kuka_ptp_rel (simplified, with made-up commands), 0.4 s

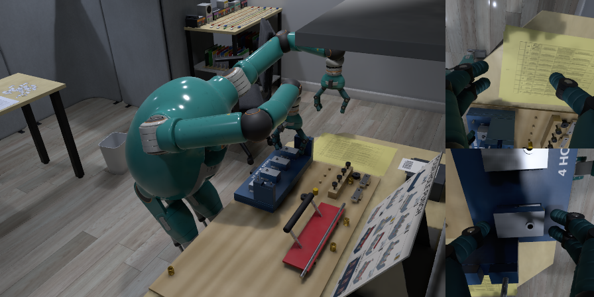R joints 131 18 -78 91 102 -87 -79, 365 154 80, 0 0 -100, -100 0 0, 74, tips 0 -46 145, 12 45 147, -12 45 147. L joints 141 108 -102 112 -72 93 36, 427 404 145, 0 -1 -100, 100 7 0, 75, tips 0 46 145, 12 -46 146, -12 -46 146. Torso joints 372. Base. Camera 886 -1003 852, -50 70 -52, 84 54 -7

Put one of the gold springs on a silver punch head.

R: PTP_REL {A1 1.17, A2 0.39, A3 1.47, A4 -0.62, A5 1.24, A6 -1.60, A7 -0.37}
R: GRIP(75.2)
L: GRIP(75.1)
